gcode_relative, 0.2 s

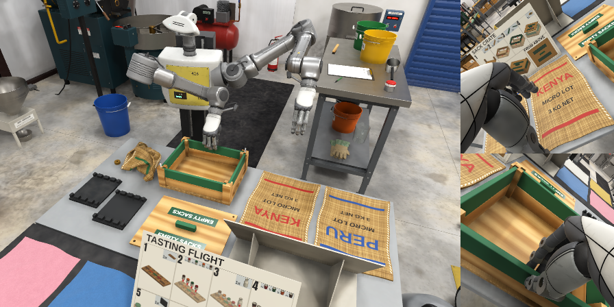R 448 178 100, -4 2 -100, 97 -22 -4, 6, tips 16 37 135, 25 59 135, 7 59 135, -12 59 131. L 481 527 273, 0 -1 -100, -99 16 0, 104, tips 9 10 133, 25 -112 135, 6 -113 135, -11 -113 131. Base. Camera 1584 356 918, -80 -7 -60, -11 99 2

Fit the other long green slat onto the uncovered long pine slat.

T1 G91 G1 X0.0 Y0.0 Z0.0 A0.0 B0.0 C0.0 S6.9
T1 M100 (thumb) -0.1 -1.4 1.2
T1 M100 (index) 0.1 2.0 0.0
T1 M100 (middle) 0.0 2.0 0.0
T1 M100 (ring) 0.0 1.9 0.0
